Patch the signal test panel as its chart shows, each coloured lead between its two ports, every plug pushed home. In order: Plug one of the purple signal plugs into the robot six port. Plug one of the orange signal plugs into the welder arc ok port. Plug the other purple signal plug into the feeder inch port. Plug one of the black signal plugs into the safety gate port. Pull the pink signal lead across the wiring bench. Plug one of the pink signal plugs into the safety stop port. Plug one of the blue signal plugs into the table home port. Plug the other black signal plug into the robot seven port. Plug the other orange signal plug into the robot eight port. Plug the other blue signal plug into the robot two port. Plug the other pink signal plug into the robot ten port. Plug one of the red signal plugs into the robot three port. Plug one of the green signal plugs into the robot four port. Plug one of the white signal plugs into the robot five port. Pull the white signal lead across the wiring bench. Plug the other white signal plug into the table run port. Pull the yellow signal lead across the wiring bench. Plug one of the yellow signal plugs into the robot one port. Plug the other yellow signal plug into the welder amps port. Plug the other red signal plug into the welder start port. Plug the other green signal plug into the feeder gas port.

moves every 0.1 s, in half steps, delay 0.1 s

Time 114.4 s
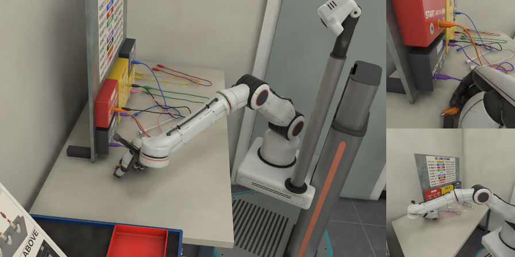C534 R459732527447584510519500598007t525546655i525587657m509562605r486557594l470556584e567659553

Rt499502500i499500500
Rt500503498i501495498m500500499r500500499l500500499
Rt500509495i502489495m500500496r500500496l500500497
Rt501514494i503485493m500499495r500500496l501500496
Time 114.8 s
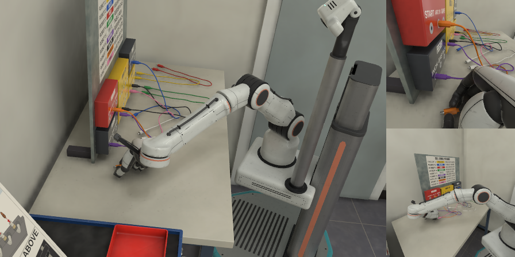C534 R459733527447584510519500598003t525548654i526583656m509562604r486557593l470556584e567659553

R502500501t501511496i502489495m500500495r500500496l501501496
Rt501506498i501494498m500500495r500500496l501501496
Rt500505498i500495499m500500496r500501496l501501497
R502498501t500507497i501493498m500500496r500501496l500501497
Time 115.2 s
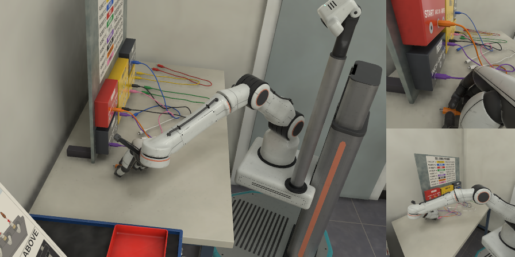C534 R459733527447584510519500598000t525551654i526579655m509561597r486557587l470557578e567659553

R504484502t500509497i501491497m500500496r500501496l500501497
R505464503t501511495i502490495m500500496r499501496l500501497
R509440504497500501500t500507497i501493497m500501496r499501497l500501497
R512424508496500500500i501494497r499502498
